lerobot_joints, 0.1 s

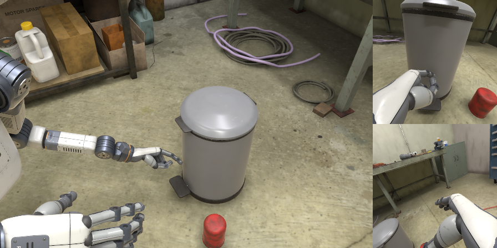R joints 58 57 -30 130 -108 61 -96, 426 -54 621, 12 82 -56, 99 -4 15, 96, tips 15 -12 123, 21 106 124, 4 106 125, -13 107 122, -28 104 102. L joints -28 5 20 100 2 -17 67, 361 344 166, 65 -25 -72, -44 -89 -9, 0, tips 33 -78 95, 29 -110 122, 5 -40 64, -10 -38 59, -22 -37 55. Torso joints 17. Camera 623 -265 1038, -21 69 -69, 96 29 0
{"right_j1.pos": 58.5, "right_j2.pos": 56.9, "right_j3.pos": -30.4, "right_j4.pos": 130.5, "right_j5.pos": -108.3, "right_j6.pos": 60.7, "right_j7.pos": -96.4, "right_grip.pos": 100, "right_thumb_x.pos": 14.9, "right_thumb_y.pos": -12.0, "right_thumb_z.pos": 123.1, "right_index_x.pos": 21.1, "right_index_y.pos": 105.6, "right_index_z.pos": 124.2, "right_middle_x.pos": 3.9, "right_middle_y.pos": 106.3, "right_middle_z.pos": 125.3, "right_ring_x.pos": -12.5, "right_ring_y.pos": 106.7, "right_ring_z.pos": 121.6, "right_little_x.pos": -28.1, "right_little_y.pos": 104.3, "right_little_z.pos": 102.2, "left_j1.pos": -28.5, "left_j2.pos": 5.3, "left_j3.pos": 20.3, "left_j4.pos": 100.1, "left_j5.pos": 2.4, "left_j6.pos": -16.5, "left_j7.pos": 67.5, "left_grip.pos": 0, "left_thumb_x.pos": 33.0, "left_thumb_y.pos": -78.1, "left_thumb_z.pos": 94.7, "left_index_x.pos": 28.6, "left_index_y.pos": -109.6, "left_index_z.pos": 121.6, "left_middle_x.pos": 5.4, "left_middle_y.pos": -39.8, "left_middle_z.pos": 63.9, "left_ring_x.pos": -10.0, "left_ring_y.pos": -37.8, "left_ring_z.pos": 59.1, "left_little_x.pos": -22.0, "left_little_y.pos": -37.5, "left_little_z.pos": 54.7, "t1.pos": 16.9}

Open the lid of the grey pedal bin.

{"right_j1.pos": 58.4, "right_j2.pos": 56.9, "right_j3.pos": -30.4, "right_j4.pos": 130.5, "right_j5.pos": -108.3, "right_j6.pos": 60.7, "right_j7.pos": -96.4, "right_grip.pos": 100, "right_thumb_x.pos": 14.9, "right_thumb_y.pos": -12.0, "right_thumb_z.pos": 123.1, "right_index_x.pos": 21.1, "right_index_y.pos": 105.6, "right_index_z.pos": 124.2, "right_middle_x.pos": 3.9, "right_middle_y.pos": 106.3, "right_middle_z.pos": 125.3, "right_ring_x.pos": -12.6, "right_ring_y.pos": 106.7, "right_ring_z.pos": 121.6, "right_little_x.pos": -28.2, "right_little_y.pos": 104.3, "right_little_z.pos": 102.2, "left_j1.pos": -30.4, "left_j2.pos": 1.9, "left_j3.pos": 22.2, "left_j4.pos": 101.8, "left_j5.pos": -1.1, "left_j6.pos": -7.2, "left_j7.pos": 65.3, "left_grip.pos": 0, "left_thumb_x.pos": 33.0, "left_thumb_y.pos": -78.7, "left_thumb_z.pos": 94.3, "left_index_x.pos": 28.6, "left_index_y.pos": -109.7, "left_index_z.pos": 121.5, "left_middle_x.pos": 5.4, "left_middle_y.pos": -40.1, "left_middle_z.pos": 64.5, "left_ring_x.pos": -10.0, "left_ring_y.pos": -37.1, "left_ring_z.pos": 59.9, "left_little_x.pos": -21.1, "left_little_y.pos": -37.0, "left_little_z.pos": 55.2, "t1.pos": 16.9}
